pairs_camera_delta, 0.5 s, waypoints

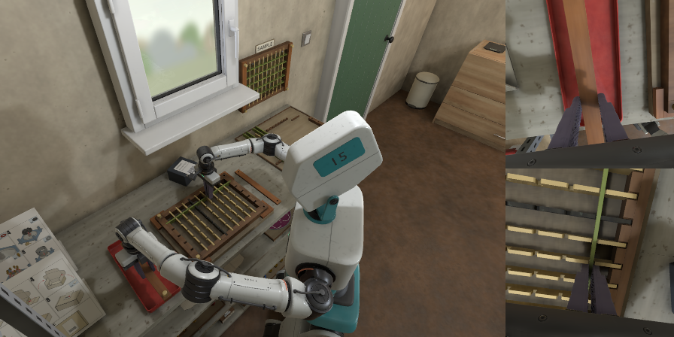R -208 129 1442, -3 72 69, -71 -51 49, 5. L -384 373 1092, -3 72 69, 71 -48 52, 29. Base. Camera 1147, 2 -72 -69

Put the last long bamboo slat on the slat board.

R: position x=+1 y=-14 z=-13 rotation rx=+0.2 ry=+0.3 rz=+0.2 grip=-5 | L: position x=+0 y=+0 z=+1 grip=-29 | base forward=+0 left=+0 turn_left=+0.0
